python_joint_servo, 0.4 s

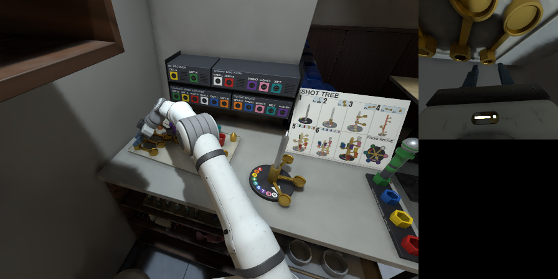R joints -21 59 53 47 60 -92, 732 409 52, -1 68 -73, -100 -1 0, 44. Torso joints 379. Base. Head -6 39. Camera 9 141 621, 77 -8 -63, -11 -99 0
arm.servo_j([-0.364, 1.036, 0.921, 0.828, 1.052, -1.598])
arm.gripper.move(0.044)
torso.move(0.379)
base.move(0.000, 0.000, 0.000)
head.move(-0.108, 0.685)

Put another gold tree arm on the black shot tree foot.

arm.servo_j([-0.368, 1.063, 0.931, 0.845, 1.021, -1.624])
